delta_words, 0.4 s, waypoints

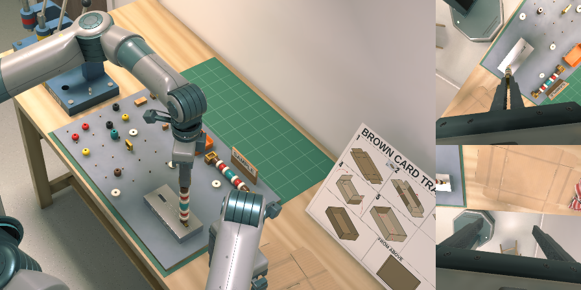R 97 1207 715, 0 100 0, 55 0 -84, 128. L -11 1260 1040, 0 100 0, 10 0 100, 7. Base. Camera 1480, 4 74 68, 100 -5 0

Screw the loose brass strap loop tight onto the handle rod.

L left 1 down 1 tipaway 0 open 33 B500500500
